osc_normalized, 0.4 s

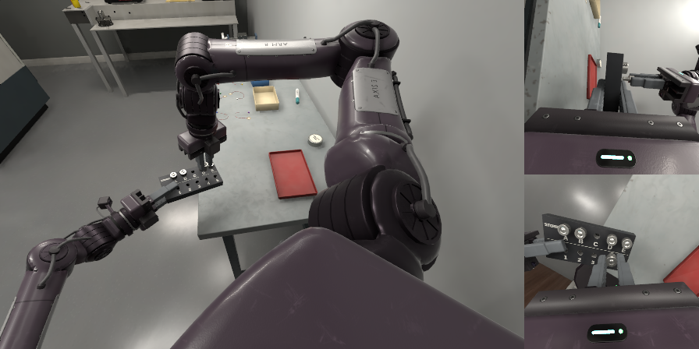R 475 -321 195, 16 4 -99, -13 -99 -6, 16. L 516 -226 146, -8 -100 -6, -17 -4 98, 20. Camera 103 -67 632, 38 -54 -75, -82 -58 0

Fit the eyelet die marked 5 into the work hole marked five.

[-0.082, -0.044, -0.020, 0.143, 0.041, -0.832, 1.00, 0.000, 0.000, 0.000, 0.000, 0.000, 0.000, 1.00]
